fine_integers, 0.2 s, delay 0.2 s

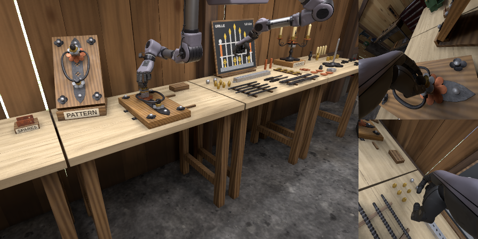R 230 -300 1033, 0 0 -100, 90 43 0, 14, tips 16 26 108, 23 66 110, 5 43 74, -11 40 66, -27 38 59. L 318 363 942, -2 3 -100, 58 -81 -3, 21, tips 15 -27 125, 22 -64 125, 5 -62 125, -11 -40 66, -27 -38 59. Base. Camera -871 847 1323, 77 -46 -43, -53 -85 -3
22977,-30049,103259,-16824,-26521,-47,1378,1560,2595,10848,2262,6617,11012,500,4328,7411,-1130,3994,6557,-2707,3773,5931,31754,36274,94219,-29606,-9520,219,2087,1472,-2675,12455,2194,-6364,12509,500,-6161,12505,-1132,-4009,6557,-2709,-3780,5899,0,0,0

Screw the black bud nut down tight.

22980,-30035,103263,-16825,-26520,-48,1378,1555,2558,10823,2305,6618,11009,500,4329,7421,-1152,3992,6567,-2708,3769,5934,31825,36350,94212,-30859,-3757,147,423,1923,-6386,10834,2095,-4566,11809,500,-4480,11591,-1137,-4012,6029,-2709,-3780,5599,3,-3,-2
